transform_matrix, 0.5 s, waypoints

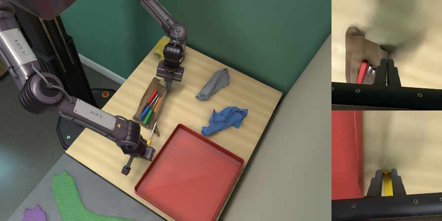R 520 -194 832, 0 22 -98, -97 -22 -5, 17. L 434 135 842, 0 -14 -99, 95 30 -4, 2. Base. Camera 799 -510 1957, -24 42 -88, 85 53 2
right matrix: 0.224 -0.975 -0.003 0.520 -0.951 -0.219 0.216 -0.194 -0.211 -0.046 -0.976 0.832; gripper: 0.017
left matrix: -0.304 0.953 0.000 0.434 0.943 0.301 -0.143 0.135 -0.136 -0.044 -0.990 0.842; gripper: 0.002
base: 0.000 0.000 0.000

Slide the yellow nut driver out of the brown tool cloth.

right matrix: 0.218 -0.976 -0.001 0.523 -0.955 -0.214 0.205 -0.202 -0.200 -0.044 -0.979 0.832; gripper: 0.000
left matrix: -0.306 0.952 -0.002 0.433 0.942 0.303 -0.141 0.137 -0.134 -0.046 -0.990 0.841; gripper: 0.000
